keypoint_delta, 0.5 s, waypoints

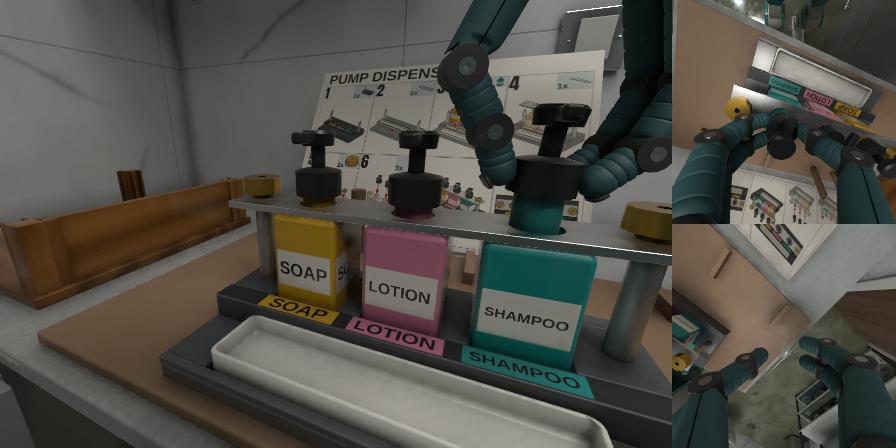R 310 -19 235, 0 100 1, 94 0 35, 33, tips 0 -26 145, 12 24 146, -12 24 147. L 108 17 163, -7 100 2, -99 -7 11, 25, tips 0 21 145, 12 -21 146, -12 -21 146. Base. Head 4 17. Camera 167, 0 30 95, 100 0 0

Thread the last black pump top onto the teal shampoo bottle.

R500500500503500502495500499t500500500i500500500m500499500 L492502501531504496502498499t500491497i500509497m500506498 B500500500
